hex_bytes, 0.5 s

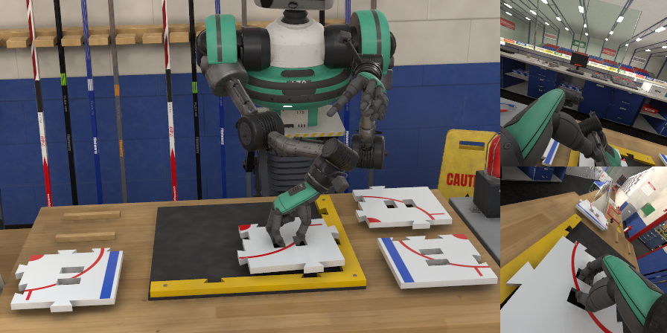R 74 738 1441, -3 100 -1, -100 -3 -9, 16, tips 13 32 124, 23 63 125, 6 63 125, -10 43 56, -22 42 51. L 207 470 1543, -61 51 -61, -53 31 79, 96, tips 15 12 123, 21 -106 124, 4 -106 125, -13 -107 122, -28 -104 102. Base. Camera 785, -1 36 93, 100 2 0

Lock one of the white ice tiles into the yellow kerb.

80D7F484580E815803FCC800800800800800800800800800800800800800800800800800800800800800000800800800800800800800800800800800800800800800800800800
